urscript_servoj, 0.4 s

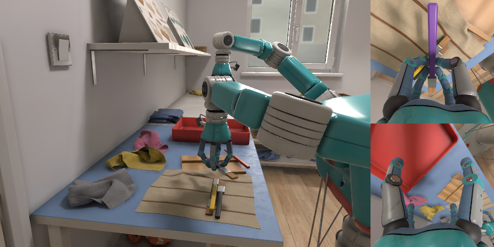R joints 141 68 -108 82 127 -98 -53, 505 -284 229, 0 0 -100, 0 100 0, 126, tips 0 -73 123, 72 0 123, 0 72 123, -72 0 123. L joints 109 52 -74 95 -74 94 -30, 498 141 80, 0 0 -100, -12 -99 0, 16, tips 0 15 122, 15 0 122, 0 -15 122, -14 0 123. Torso joints 199. Base. Camera 464 825 371, 17 -95 -24, -98 -18 0
servoj([2.4682, 1.1828, -1.8837, 1.4254, 2.2201, -1.7073, -0.9244]) # right
rq_move(0) # right
set_thumb([0.000, -0.073, 0.123]) # right
set_index([0.072, 0.000, 0.123]) # right
set_middle([0.000, 0.072, 0.123]) # right
set_ring([-0.072, 0.000, 0.123]) # right
servoj([1.8969, 0.9064, -1.2993, 1.6590, -1.3002, 1.6392, -0.5157]) # left
rq_move(223) # left
set_thumb([0.000, 0.015, 0.122]) # left
set_index([0.015, 0.000, 0.122]) # left
set_middle([0.000, -0.015, 0.122]) # left
set_ring([-0.014, 0.000, 0.123]) # left
set_torso([0.199])
set_base([0.000, 0.000, 0.0000])

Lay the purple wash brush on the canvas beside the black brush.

servoj([1.8504, 0.9624, -1.2669, 1.7253, -1.3189, 1.6463, -0.8194]) # left
rq_move(252) # left
set_thumb([0.000, 0.008, 0.118]) # left
set_index([0.004, 0.001, 0.117]) # left
set_middle([-0.002, -0.003, 0.116]) # left
set_ring([-0.001, 0.001, 0.116]) # left
